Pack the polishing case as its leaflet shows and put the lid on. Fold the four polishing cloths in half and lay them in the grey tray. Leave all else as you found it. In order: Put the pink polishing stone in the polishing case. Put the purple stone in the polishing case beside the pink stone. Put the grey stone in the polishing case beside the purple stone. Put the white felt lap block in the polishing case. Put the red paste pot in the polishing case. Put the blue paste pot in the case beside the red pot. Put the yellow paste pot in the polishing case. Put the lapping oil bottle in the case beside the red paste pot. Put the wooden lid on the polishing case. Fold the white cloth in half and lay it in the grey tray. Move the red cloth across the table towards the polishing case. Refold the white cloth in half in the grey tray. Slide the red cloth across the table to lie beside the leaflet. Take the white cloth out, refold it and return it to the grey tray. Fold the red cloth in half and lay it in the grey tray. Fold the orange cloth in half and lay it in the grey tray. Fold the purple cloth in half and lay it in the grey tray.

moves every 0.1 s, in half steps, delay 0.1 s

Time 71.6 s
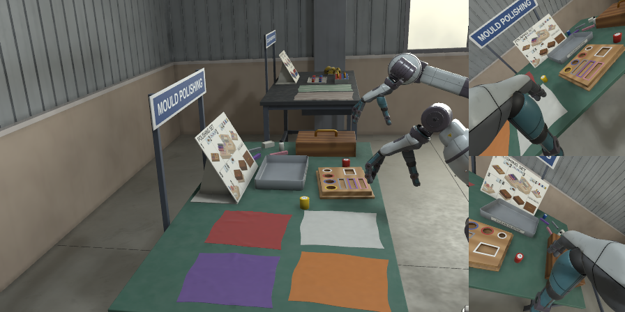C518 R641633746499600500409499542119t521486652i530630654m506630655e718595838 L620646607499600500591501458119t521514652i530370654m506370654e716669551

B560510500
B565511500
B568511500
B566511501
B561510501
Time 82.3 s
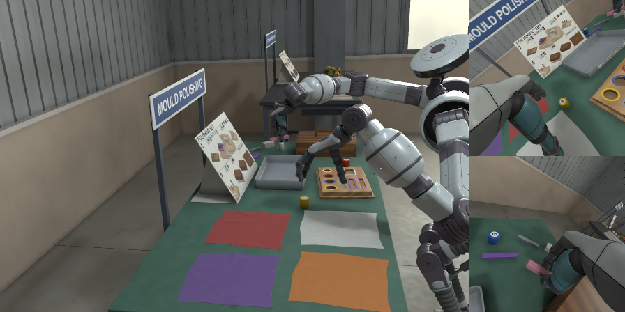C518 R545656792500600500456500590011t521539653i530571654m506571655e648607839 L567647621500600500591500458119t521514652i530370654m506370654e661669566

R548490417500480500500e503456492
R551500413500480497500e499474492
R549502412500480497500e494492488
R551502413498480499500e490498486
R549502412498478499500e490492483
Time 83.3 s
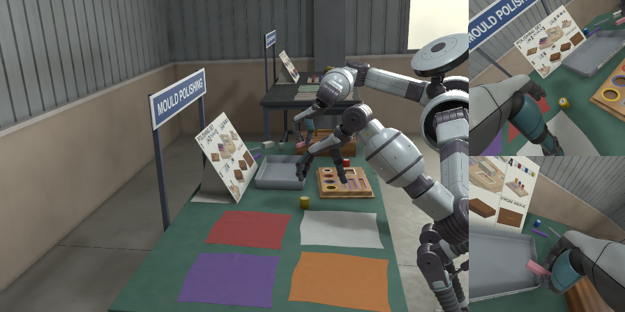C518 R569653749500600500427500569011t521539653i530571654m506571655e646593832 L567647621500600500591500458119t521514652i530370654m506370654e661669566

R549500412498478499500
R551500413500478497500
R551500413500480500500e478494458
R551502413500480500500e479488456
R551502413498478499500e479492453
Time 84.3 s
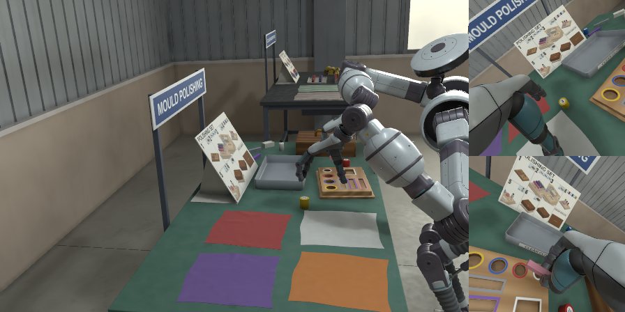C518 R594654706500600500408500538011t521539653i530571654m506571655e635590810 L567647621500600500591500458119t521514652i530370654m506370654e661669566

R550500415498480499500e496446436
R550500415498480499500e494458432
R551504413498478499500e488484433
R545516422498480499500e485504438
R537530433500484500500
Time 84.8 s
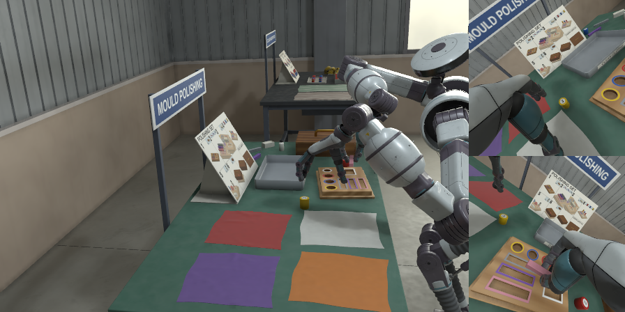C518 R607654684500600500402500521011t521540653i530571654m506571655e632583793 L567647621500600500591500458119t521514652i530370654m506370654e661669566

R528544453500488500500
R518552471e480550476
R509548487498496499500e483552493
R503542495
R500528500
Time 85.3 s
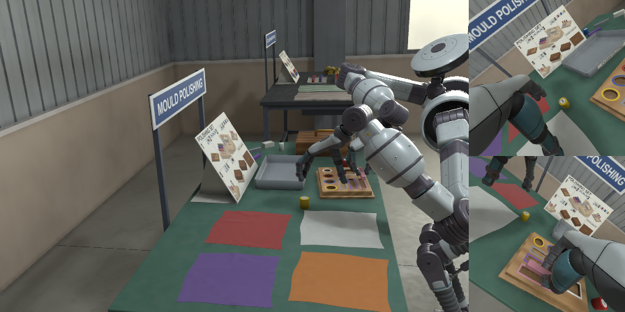C518 R614665673501600500401501512011t521540653i530571654m506571655e627591783 L567647621500600500591500458119t521514652i530370654m506370654e661669566

R500520500
R500510500499500502500
hold
hold
hold
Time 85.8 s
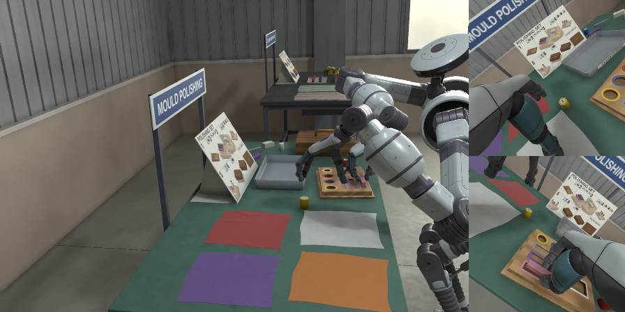C518 R614669673500600500401500511011t521540653i530571654m506571655e627594783 L567647621500600500591500458119t521514652i530370654m506370654e661669566

R500500500
R500506497
R500508497
R501508498
hold
R500502500
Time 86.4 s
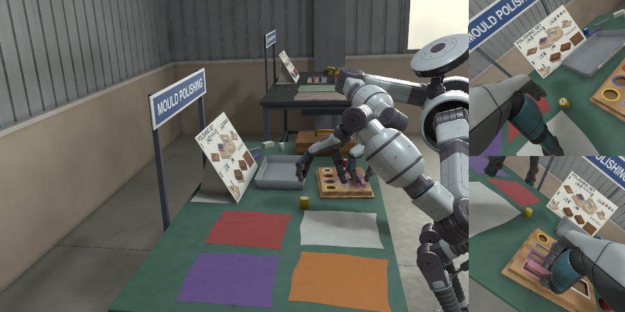C518 R614671672500600500401500511011t521540653i530571654m506571655e626595783 L566647621500600500591500458119t521514652i530370654m506370654e661669566

R500502500
hold
R500502500
R500502500
R500504500
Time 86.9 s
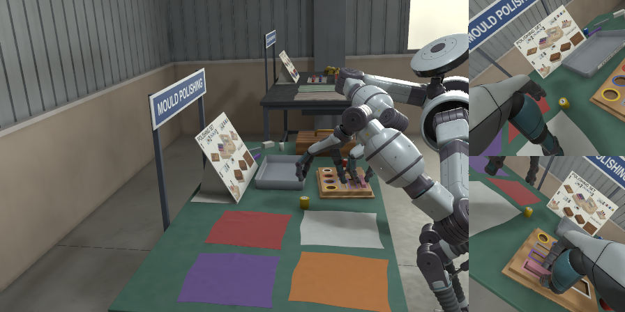C518 R614671672500600500401500511011t521540653i530571654m506571655e626595783 L566647621500600500591500458119t521514652i530370654m506370654e661669566

hold
R500500500
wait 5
Rt502513497
Rt501506499i500496499m500497499
Rt500500499i500501500m500501500
Rt500499500
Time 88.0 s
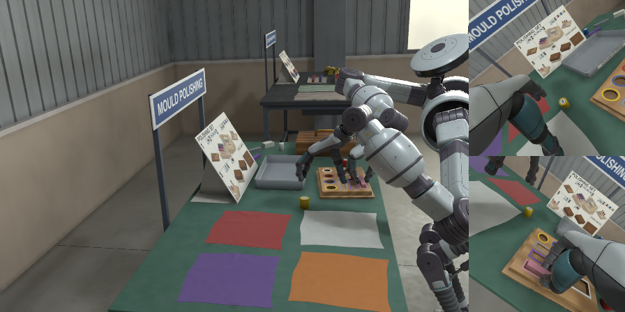C518 R614671672500600500401500511012t521539653i530571655m505571655e626595782 L567647621500600500591500458119t521514652i530370654m506370654e661669566

Ri500501500m500501500
Rt500499500i500501500m500501500
Ri500502500m500502500
Rt500495500i500507500m500505500
Rt500496500i500508500m500507500
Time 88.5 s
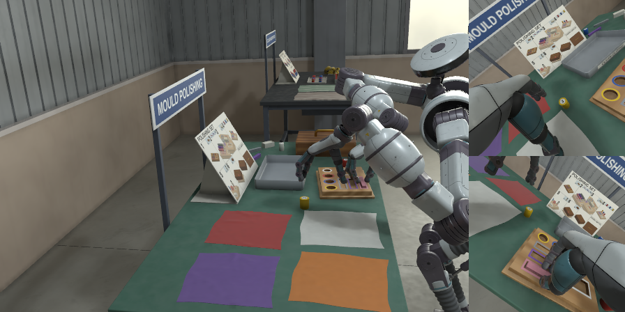C518 R614671672500600500401500511016t521537653i530573654m506574655e626595783 L567647621500600500591500458119t521514652i530370654m506370654e661669566

Rt500498500i500508500
Rt500501500i500505500
Rt500502500i500502500
Ri500499500
hold
Ri500498500
hold
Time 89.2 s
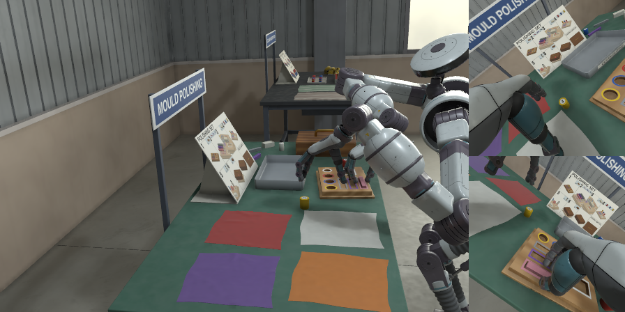C518 R614671672500600500401500511025t521535653i530581654m505580655e626595782 L567647621500600500591500458119t521514652i530370654m506370654e661669566

R500498500t500498500i500501500m500502499
R500490500
R500480500i500502500m500502500
R500468500
R498456503
R489446512500502500500
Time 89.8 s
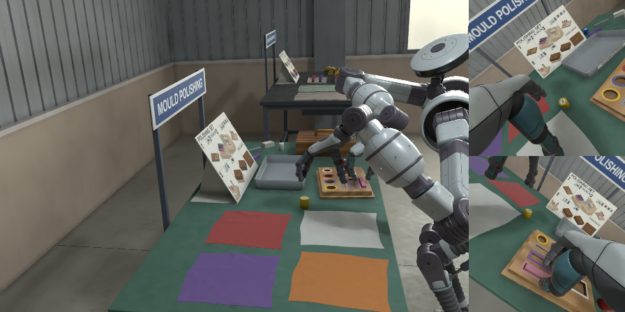C518 R614668672500600500401500511028t521533653i530582654m505582654e627594783 L566647621500600500591500458119t521514652i530370654m506370654e661669566

R477442526e514470529
R461454546500504500500e516476550
R445470564501506498500e517488563
R434488576501508498500e516504575
R429496580500510500500e518506576
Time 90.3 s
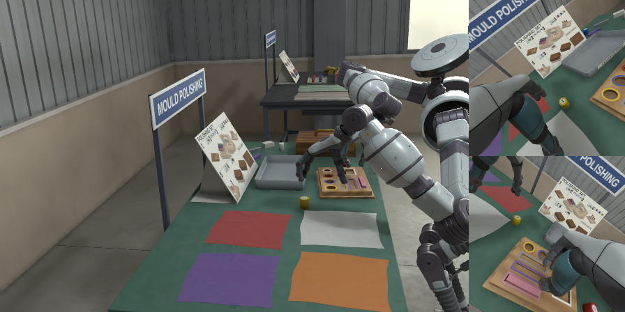C518 R607656680500600500401500514029t521533653i530582654m505582654e630589792 L567647621500600500591500458119t521514652i530370654m506370654e661669566

R430500583500508500500e520508570
R431498581500508500500e521508568
R431498581500508500500e521508564
R431500581500508500500e522508559
R431502581500508500500e521510554
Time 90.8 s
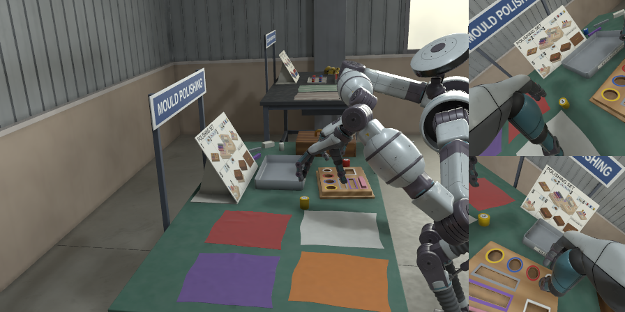C518 R589655701501600500402501521029t521533653i530582654m505582654e635591810 L567647621500600500591500458119t521514652i530370654m506370654e661669566

R431500581500510500500e520512551
R431498581500508503500e520512545
R432500579500508503500e519512543
R431498581500508503500e520508541
R431500581500508500500e518508534
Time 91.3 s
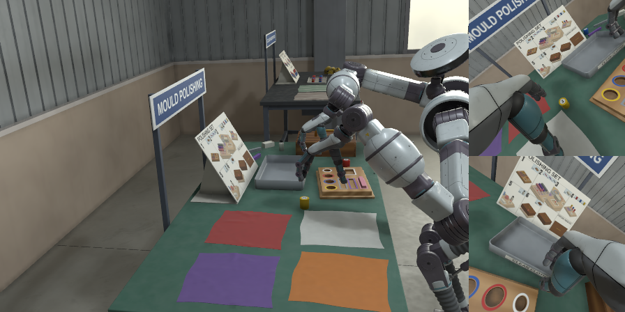C518 R572655721501600500404501528029t521533653i530582654m505582654e640593822 L567647621500600500591500458119t521514652i530370654m506370654e661669566

R431500581500508500500e517506531
R431500581500508500500
R431498578500508503500
R431500581502508501500e509510519
R431500581500508500500e509506516
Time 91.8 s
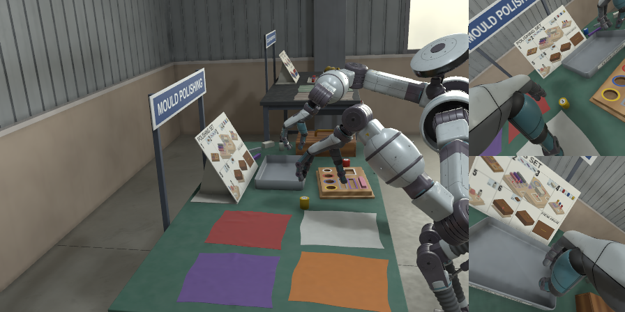C518 R554655741501600500406501534029t521533653i530582654m505582654e644596830 L567647621500600500591500458119t521514652i530370654m506370654e661669566

R431498581499508502500
R429500580500508503500
R429500580500510503500e500512503
R429500580502510501500e497508500
R431500581502508501500e497510498
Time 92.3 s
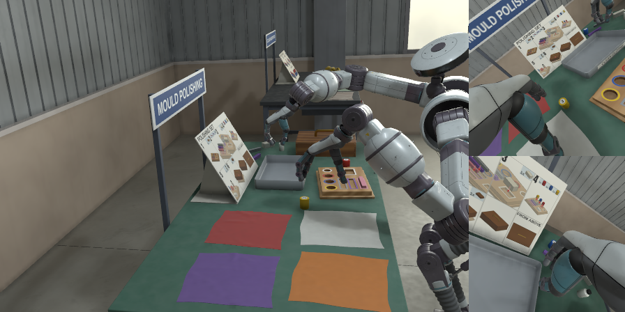C518 R537655762501600500409501541029t521533653i530582654m505582654e645599832 L567647621500600500591500458119t521514652i530370654m506370654e661669566

R431498581500508503500e493512495
R433506578499508502500e488516489
R439526567499506502500e486524488
R446542553500506503500e485530487
R464562531e487538491
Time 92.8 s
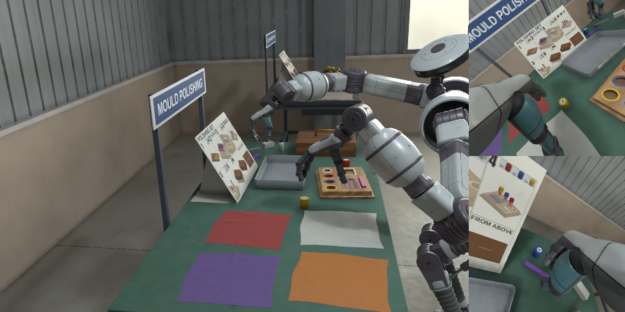C518 R520656782501600499412502547029t521533653i530582654m505582654e642602830 L566647621500600500591500458119t521514652i530370654m506370654e661669566

R478566514e490532493
R489552502e493524495
R497544498
R500532497
R500520497
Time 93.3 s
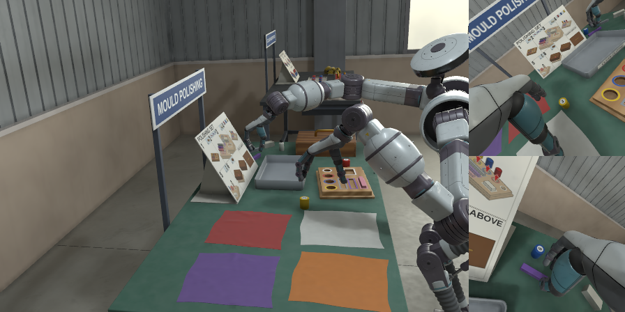C518 R514670786500600500413501549029t521533653i530582654m505582654e640610829 L567647621500600500591500458119t521514652i530370654m506370654e661669566

hold
hold
hold
hold
hold
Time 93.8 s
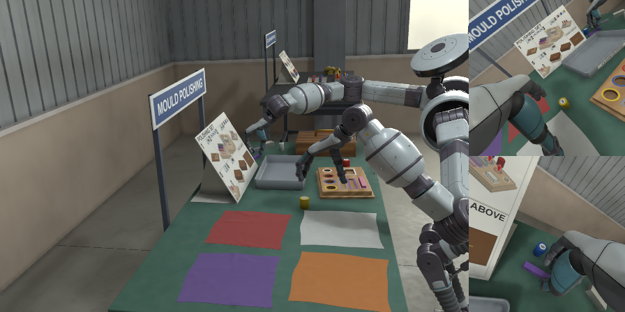C518 R514672786500600500413500549029t521533653i530582654m505582654e640612829 L567647621500600500591500458119t521514652i530370654m506370654e661669566

R499502502
R497506500
R497510500
R498512499
R499512502
R499512502
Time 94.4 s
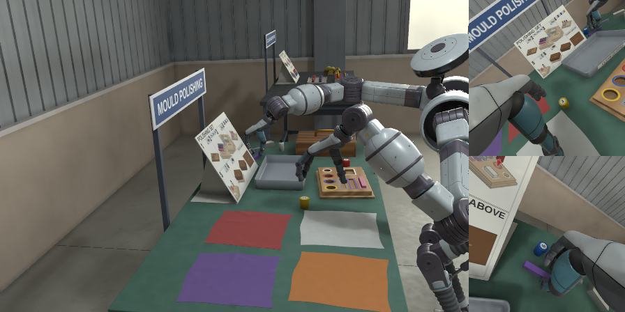C518 R514674786500600500413500549029t521533653i530582654m505582654e640613829 L566647621500600500591500458119t521514652i530370654m506370654e661669566

R499512502
R500512500
R500512500
R500510500
R500506500
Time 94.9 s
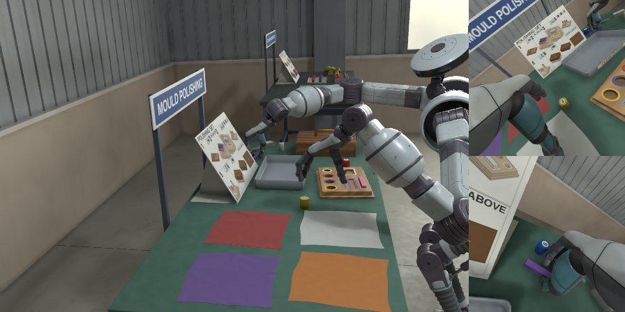C518 R514677786500600500413500549029t521533653i530582654m505582654e640614829 L567647621500600500591500458119t521514652i530370654m506370654e661669566

R500504500
hold
R500504500
hold
R500504500
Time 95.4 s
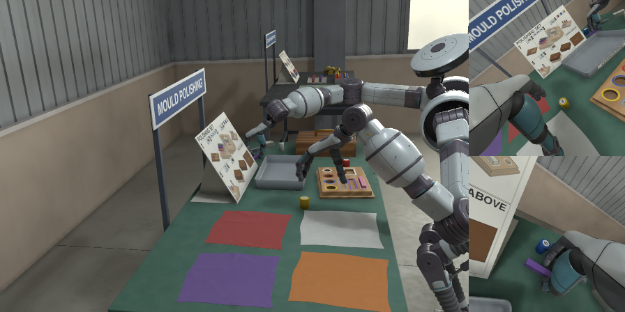C518 R514678786500600500413500549029t521533653i530582654m505582654e640615829 L567647621500600500591500458119t521514652i530370654m506370654e661669566

hold
R500504500
hold
R500500500
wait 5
Rt500501500m500499500
Rt500505500i500496500m500495500
hold
Rt500504500i500495500m500495500
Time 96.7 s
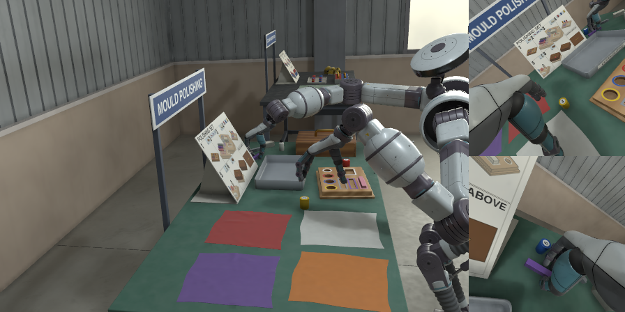C518 R514678786500600500413500549024t521536653i530581654m505579655e640615829 L567647621500600500591500458119t521514652i530370654m506370654e661669566

Rt500504500i500496500m500495500
Rt500504500i500495500m500495500
Rt500504500i500495500m500495500
Rt500499500i500495500m501500500
Ri500497500m500500499
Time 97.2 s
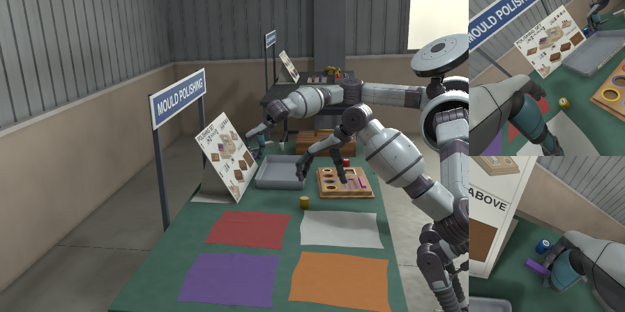C518 R514678786500600500413500549013t521540653i530574655m505574655e640615829 L567647621500600500591500458119t521514652i530370654m506370654e661669566

Rt501506499i500497499m500497499
Rt501512497i500495498m500495498
Rt502516496i500492497m500494498
hold
Ri500492497m501494498
Rt501514496m501494498
hold
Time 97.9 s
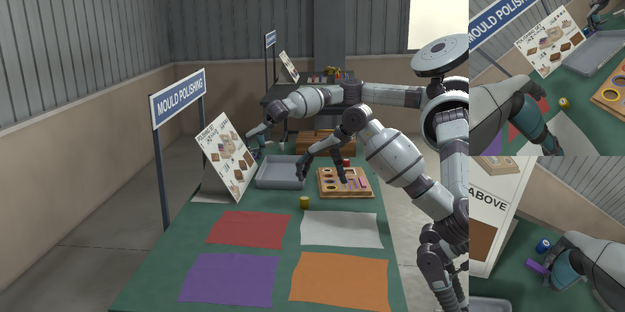C518 R514678786500600500413500549011t521541653i530573654m506573655e640615829 L567647621500600500591500458119t521514652i530370654m506370654e661669566

hold
R500494500
R500484500
R500470500
R503458500
R503446500
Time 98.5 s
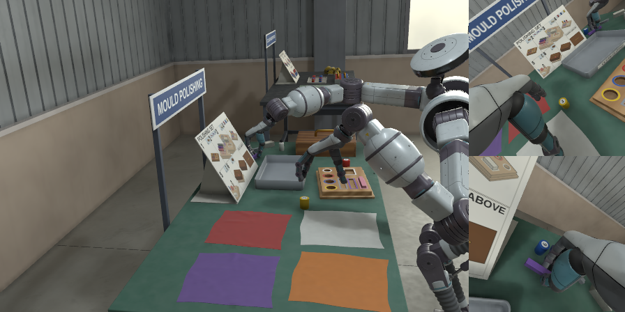C518 R514675786500600500413500549011t522541653i530573654m506573655e640614829 L566647621500600500591500458119t521514652i530370654m506370654e661669566

R504436498e503466500
R507424493e504456498
R517420483501498498500e506456499
R535432461501496498500e509462504
R551456441500494500500e514470512
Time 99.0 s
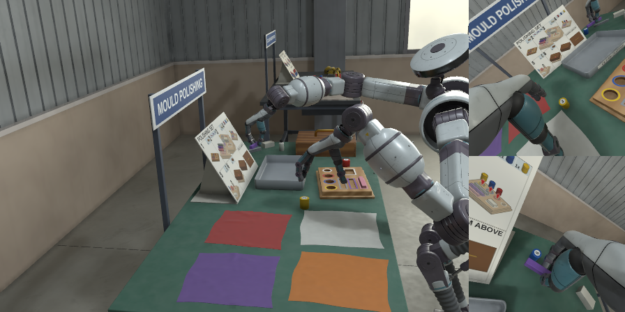C518 R516659784500600500412500548011t522541653i530573654m506573655e641606829 L566647621500600500591500458119t521514652i530370654m506370654e661669566

R560478428500492500500e510474510
R563496424501492498500e509488509
R562502421500492497500e505488503
R563502420498492499500
R565500421498492499500
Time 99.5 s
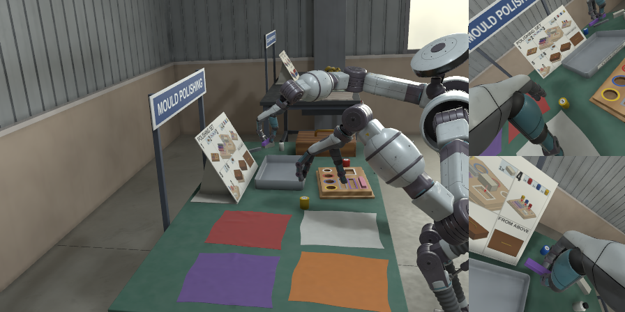C518 R530653767500600500410500543011t522541653i530573654m506573655e643600831 L567647621500600500591500458119t521514652i530370654m506370654e661669566

R565502421500492497500e499494494
R564502423500492497500e497488490
R563500420501492498500e495486487
R563500420500492500500e489492480
R563500420498492499500e491490481
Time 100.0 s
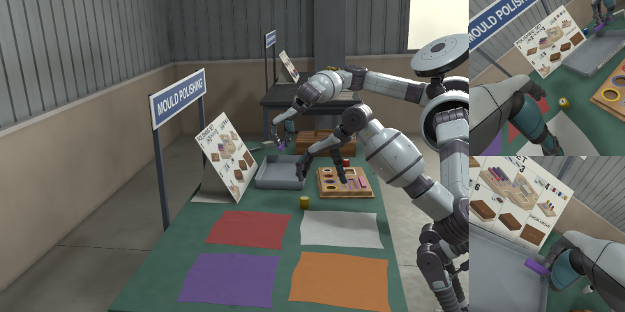C518 R546654748500600500407500536011t522541653i530573654m506573655e643598830 L566647621500600500591500458119t521514652i530370654m506370654e661669566

R562502421500492497500e489490478
R562500421500492497500e486488471
R563500420501492498500e485492470
R564502423500492500500e484492467
R563498420500492500500e484488464
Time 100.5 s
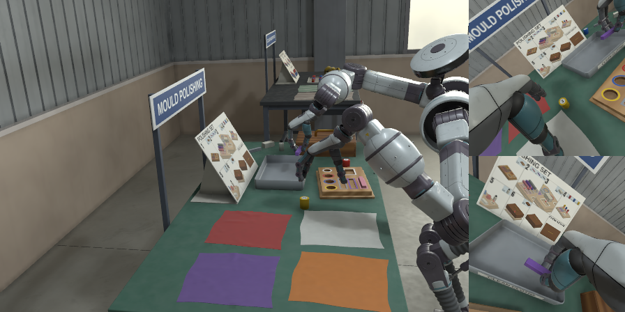C518 R562654728500600500405500530011t522541653i530573654m506573655e640596824 L567647621500600500591500458119t521514652i530370654m506370654e661669566

R564502423498492499500e483490461
R563500420500492497500
R562500421501492498500
R563500420500492500500
R565502421500492500500e481492447
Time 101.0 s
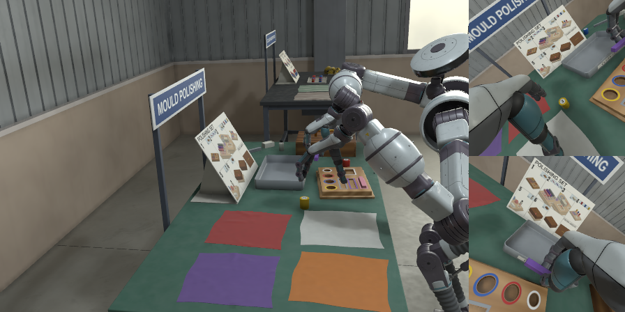C518 R578654708500600500403500523011t522541653i530573654m506573655e636593814 L567647621500600500591500458119t521514652i530370654m506370654e661669566

R564502423500492500500e482490446
R562500421501492498500e482486441
R562500421500492497500e483490437
R562502421498492499500e484492435
R558516428500492500500
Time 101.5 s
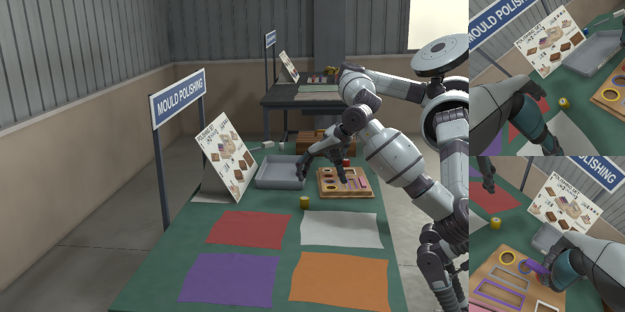C518 R594654688500600501401500517011t522541653i530573654m506573655e631591799 L567647621500600500591500458119t521514652i530370654m506370654e661669566

R550528440500494500500
R534544458500496500500
R519552477498496499500
R507552490e492526487
R501542498e496516492
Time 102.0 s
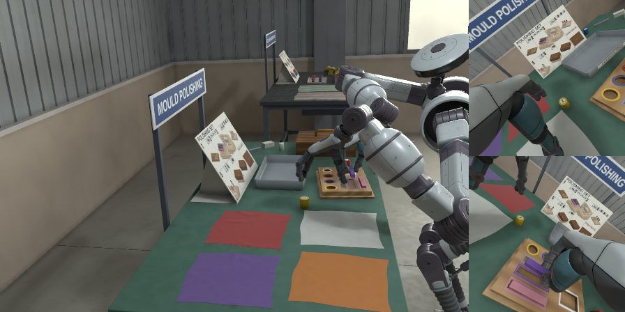C518 R605662675500600501401500512011t522541653i530573654m506573655e627594787 L567647621500600500591500458119t521514652i530370654m506370654e661669566

R500528500500500500500m500493497
R503520500
hold
hold
hold
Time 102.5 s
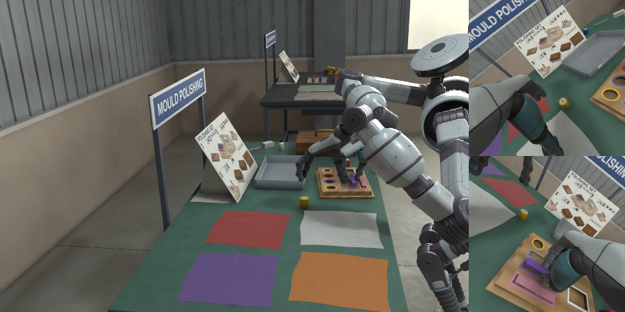C518 R605670674501600500401500511011t522541653i530573654m506573655e626597786 L567647621500600500591500458119t521514652i530370654m506370654e661669566

hold
R500504500
R501506498
R501508498
hold
R500502500
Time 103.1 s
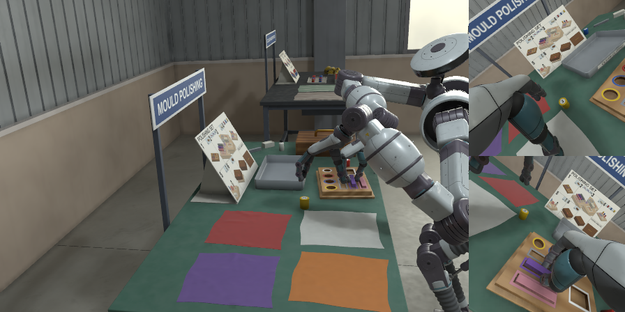C518 R605671674501600500401500511011t522541653i530573654m506573655e626598786 L566647621500600500591500458119t521514652i530370654m506370654e661669566

R500502500
hold
R500502500
R500502500
hold
R500504500
R500500500
hold
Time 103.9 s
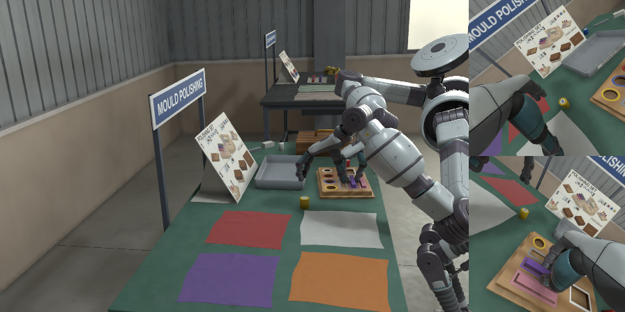C518 R605671674501600500401501511011t522541653i530573654m506573655e626598786 L567647621500600500591500458119t521514652i530370654m506370654e661669566

hold
hold
hold
hold
R500500500500498500500
R500500500500496500500
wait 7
Rt500511496i499494498m500494497
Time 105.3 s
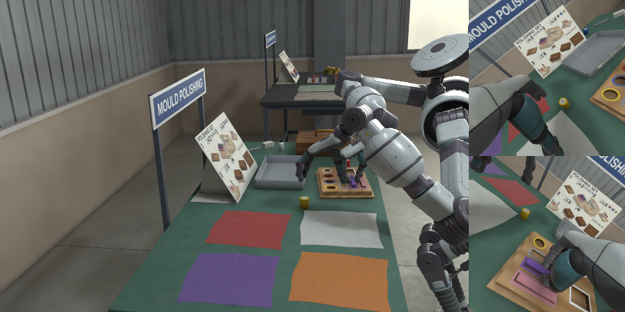C518 R605671674501600500400501510011t522541653i530573654m506573655e626598786 L567647621500600500591500458119t521514652i530370654m506370654e661669566

Rt500504499i500498499m500498499
Rt500499500i501500500m500501500
Ri500501500
Rt500499500i500501500m500501500
Ri500501500m500501500
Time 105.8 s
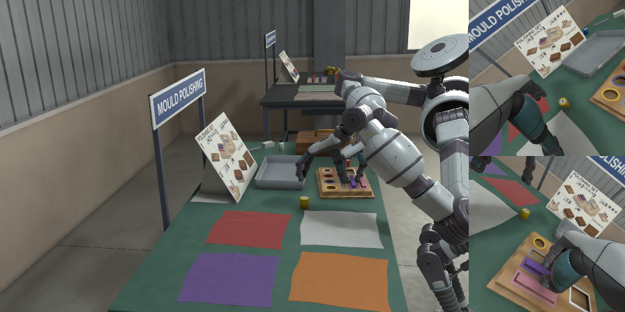C518 R605671674501600500400500510014t522540653i530574655m505574655e626598786 L567647621500600500591500458119t521514652i530370654m506370654e661669566

Rt500498500i500503500m500503500
Rt500496500i500504500m500503500
Rt500497500i500502500
hold
Rt500498500
R500500500
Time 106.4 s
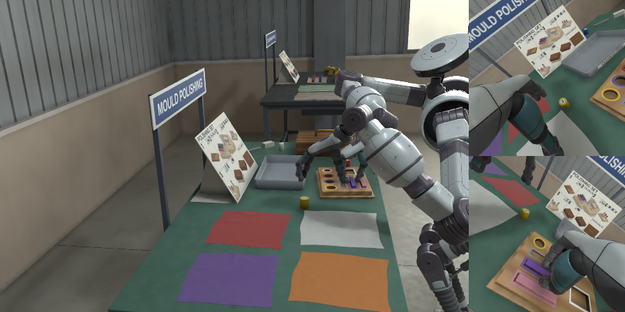C518 R605671674501600500400500510020t521537653i530578654m505577655e626598786 L566647621500600500591500458119t521514652i530370654m506370654e661669566

hold
hold
R500492500t500498501
R500484500
R500470500m500501500
